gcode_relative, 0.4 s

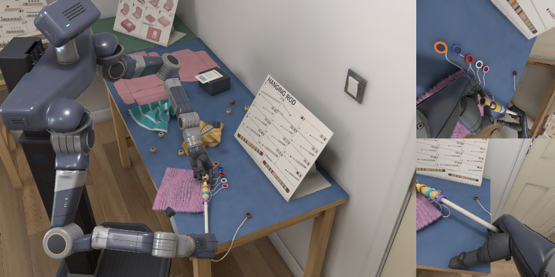R 459 -283 777, -4 43 -90, 97 24 7, 36, tips 60 -13 115, 21 42 62, 5 33 87, -10 37 59, -15 24 69. L 444 -43 844, 8 -99 -7, -38 -10 92, 9, tips 18 -30 106, 18 -63 108, 7 -45 64, -10 -42 57, -22 -41 52. Base. Camera 560 -1169 1953, -7 77 -63, 100 7 -2

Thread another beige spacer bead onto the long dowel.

T1 G91 G1 X0.0 Y0.0 Z0.0 A0.0 B0.0 C0.0 S35.6
T2 G91 G1 X0.6 Y-17.3 Z-1.9 A0.4 B0.1 C-0.4 S0.0
